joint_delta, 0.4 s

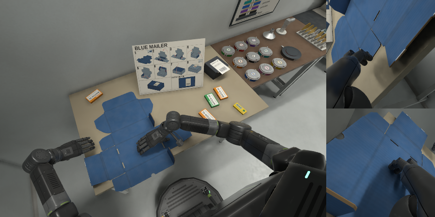R joints 47 12 -61 83 65 -65 -38, 423 79 -3, 1 2 -100, -1 100 2, 96, tips 15 -37 106, 21 130 107, 4 131 108, -13 131 105, -31 125 83. L joints 47 44 -21 52 78 -81 -112, 560 450 38, 37 15 -92, -1 99 16, 96, tips 15 36 106, 21 -130 107, 4 -130 108, -13 -131 104, -31 -125 83. Torso joints 279. Base. Camera 156 176 885, 45 -24 -86, -45 -89 1

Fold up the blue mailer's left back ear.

R497499499494502503495500t500503503i500500500m500497502r500500500l500500500 L495496499505498506505500t500500500i500500500m500500501l500500500 B500500500
